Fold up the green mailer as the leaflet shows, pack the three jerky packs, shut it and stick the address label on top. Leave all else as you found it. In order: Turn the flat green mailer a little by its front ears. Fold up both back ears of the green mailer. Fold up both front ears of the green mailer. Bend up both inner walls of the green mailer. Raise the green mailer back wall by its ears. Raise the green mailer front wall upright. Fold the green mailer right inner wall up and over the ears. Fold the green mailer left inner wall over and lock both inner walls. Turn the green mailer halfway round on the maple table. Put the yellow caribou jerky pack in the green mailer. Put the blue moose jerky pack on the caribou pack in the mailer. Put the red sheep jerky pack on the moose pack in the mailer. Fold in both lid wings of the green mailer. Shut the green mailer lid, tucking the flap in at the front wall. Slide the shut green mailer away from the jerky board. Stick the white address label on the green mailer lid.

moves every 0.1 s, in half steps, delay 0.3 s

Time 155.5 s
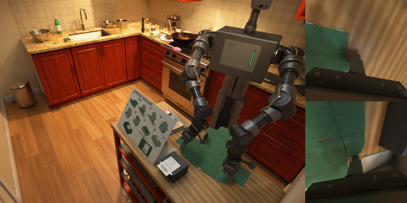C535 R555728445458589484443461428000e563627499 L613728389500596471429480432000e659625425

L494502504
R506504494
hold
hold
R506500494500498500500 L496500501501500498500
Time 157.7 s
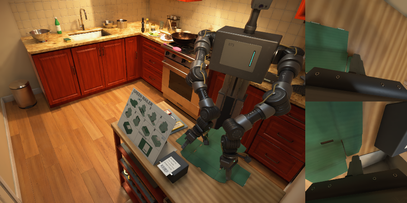C535 R557723443451587491446462425000e573627495 L611723391507593464427480434000e654623428

hold
hold
R497506503495500490500 L506506496511498506500
R493514508490502480500 L509512492520498511500
R488516511488504473500 L510516489525498512500
R488518511488502473500 L507518492525498512500
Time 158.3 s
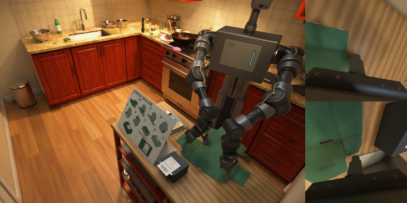C535 R556723443451587491446462425000e572627495 L611723391507593464427480434000e654623428

R491518508488500479500 L506518496519498513500
R499518504490500486500 L503518499513500511500
R504512499 L500512500506500506500
R503506497 L499508504
R506504496 L496504507
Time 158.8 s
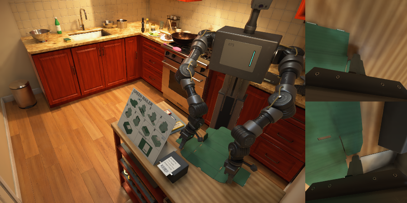C535 R554727445468593483438466429000e555627503 L613727389498598482430486430000e660625425

R509504492 L493504508
R509504492
L494504506
R504504495
R504504495499500497500
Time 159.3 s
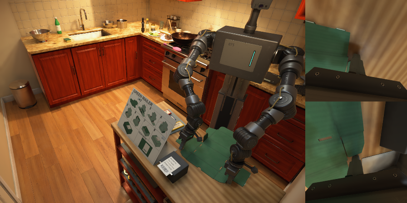C535 R555728445471594481437466430000e554628504 L612729389496599485431486429000e660626425

hold
hold
R504500495500500500500 L495500503
R504498495501500503500 L495498503499500497500
R504496495503500503500 L495496503
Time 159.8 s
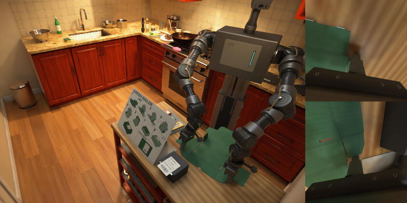C535 R555728444471594481437466430000e555628504 L612729390496599484431486429000e660626425

R506492496503500503500 L497492503497500497500
R508490496503498503500 L496490505495500496500
R505490497504498506500 L496492505496502494500
R505492497506500506500 L494492504494502494500
R506492496508500507500 L494492504492500493500
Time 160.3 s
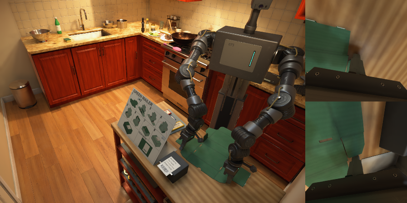C535 R555727444469593483437466430000e557628502 L612728389498598483431486429000e659626425

R506492496508500509500 L494490504492500493500
R506492494508498509500 L494492504494500492500
R506492496506498506500 L494492504494500492500
R506492496506500506500 L494492504492500493500
R506492496506500506500 L494492504492502493500
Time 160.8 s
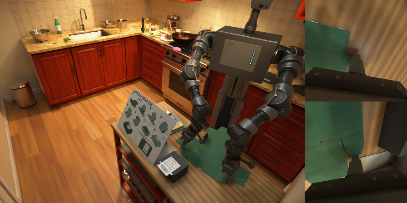C535 R555725444463592489440467427000e564627499 L612726390505597476430486430000e655625427

R508492494506500506500 L494492504494502494500
R508492494504498506500 L494492504495500496500
R508494496503498503500 L494494504497500497500
hold
R505500497500500500500
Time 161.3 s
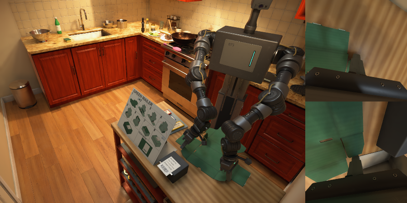C535 R556723443456590496442468425000e574628495 L612724390512594469428487432000e650624431

hold
hold
R497504503494500494500 L503502497506500506500
R490508511489500488500 L509506490511500512500
R487514515487500487500 L513514485511500512500
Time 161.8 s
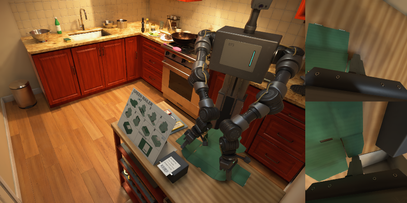C535 R556722443454589497443468425000e576628494 L611723390514594468428487432000e649625432

R488520511489500488500 L510520489511500512500
R494524506486498485500 L506524496514500515500
R499520502483500482500 L503518497517500518500
R505512497487500487500 L497512503513500513500
R509506492 L491506510
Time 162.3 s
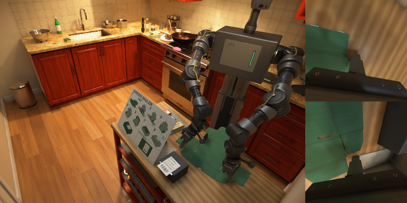C535 R554725445461592490440467427000e563628499 L613726388506597475429487431000e655625428

R512502489 L487504513
R509502490 L491504510
R506502494 L492504506
hold
hold
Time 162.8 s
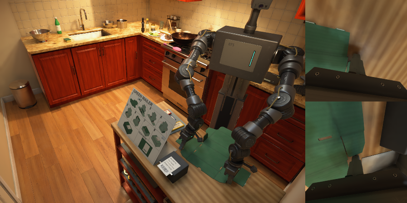C535 R555728444469593482438466430000e557629503 L613728389498598482430486430000e659627426

R501498498 L494500504
R501494498 L494496504
R501490496e499486496 L494490504
R503488497 L494486504
R505484497 L494484504
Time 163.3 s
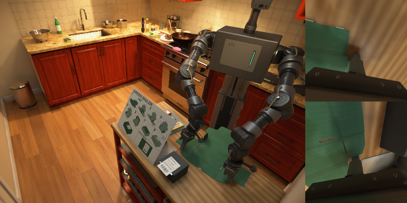C535 R556728444468593483438466430000e557629502 L612728389499598482430487430000e659626426

R506484496 L494484506
R506482494 L494482506
R506482494 L494482506
R509480492 L491480508
R511478491 L490478511
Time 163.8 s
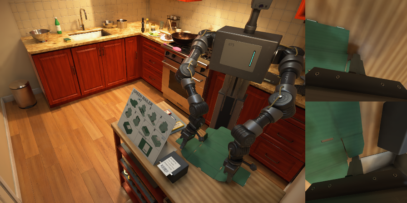C535 R556724443468593483438466430000e556625502 L612725390499598482430486430000e659624424

R514476488 L487476513
R515478486 L485478514
R516484484499500497500 L482482515501500503500
R516490482497500495500 L482490517505500504500e498488499
R521494480494500492500 L478494522508500507500e496490499
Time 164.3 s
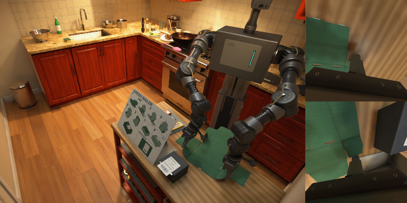C535 R558720442469593483438466430000e557623500 L610720392498598483430486430000e660621423

R527494475490500491500 L472496527510500509500
R528498473489500490500 L470498528509500511500
R528504473490500491500 L472504527510500509500
R528508473492500491500 L475508525508500509500
R527512475492500491500 L473510525508500509500
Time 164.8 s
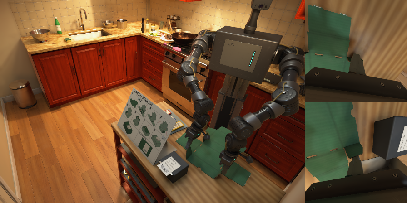C535 R564717436474594478436466431000e559622499 L604717398493599488431486429000e659618423

R524516478489500490500 L477516524511500510500
R521520480485500487500 L479522520513500513500
R516526484486500485500 L482526517514500515500
R514530488486500485500 L485528514514500515500
R509526490489500488500 L491526510511500512500
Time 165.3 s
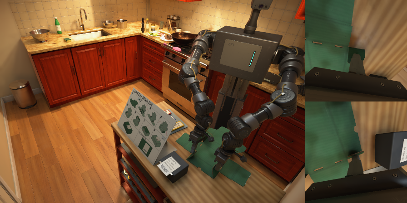C535 R570719430481594471433466434000e560625499 L598720403486599495432486428000e659621424

R508522494492498493500 L494524506506500508500
R503514497 L497514503
hold
R497494501502500501500 L503494499499500497500
R494482504505500504500 L506482496496500494500
